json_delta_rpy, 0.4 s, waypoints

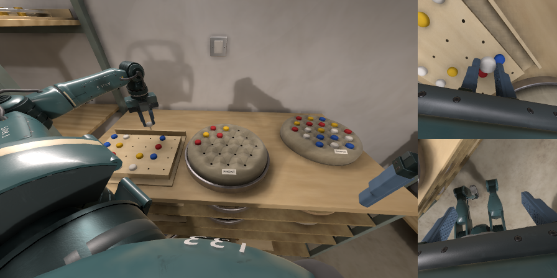R 323 -141 272, 0 0 -100, 0 -100 0, 110. L 355 570 134, 0 0 -100, 92 -39 0, 26. Base. Head 36 40. Camera 97 51 473, 62 45 -64, 59 -80 0

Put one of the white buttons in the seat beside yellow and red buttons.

{"right": {"position": {"x": 0.2, "y": 0.0, "z": -0.1}}, "left": {"position": {"x": 61.3, "y": -150.5, "z": 15.2}, "rotation": {"roll": -0.1, "pitch": 0.3, "yaw": -0.1}, "grip": 0.00}}
